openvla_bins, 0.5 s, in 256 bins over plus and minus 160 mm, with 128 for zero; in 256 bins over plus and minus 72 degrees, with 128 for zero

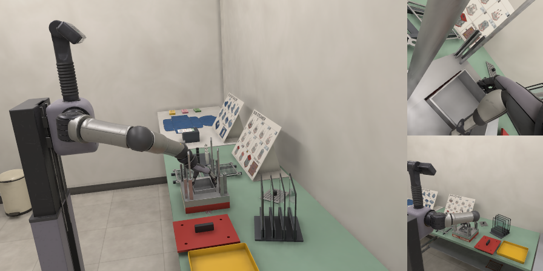R 0 219 1501, 4 95 30, 98 -9 17, 81, tips 12 -17 101, 18 87 104, 3 86 105, -11 87 103. Base. Camera 1503, -6 -95 -29

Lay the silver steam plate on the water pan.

125 70 110 128 128 128 255 126 123 125 128 138 123 128 137 123 128 137 122 128 128 128
